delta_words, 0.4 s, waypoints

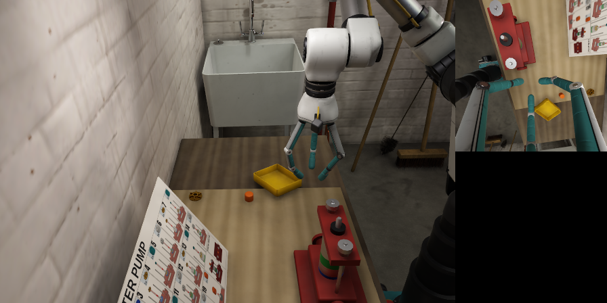R 169 520 678, -1 100 0, -73 0 68, 39, tips 0 -26 199, 23 13 199, -23 13 199. Camera 788, -3 56 83, 100 5 0

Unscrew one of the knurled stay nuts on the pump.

R right 40 down 16 near 58 cw 19 tipright 1 open 1i500500500m500500500
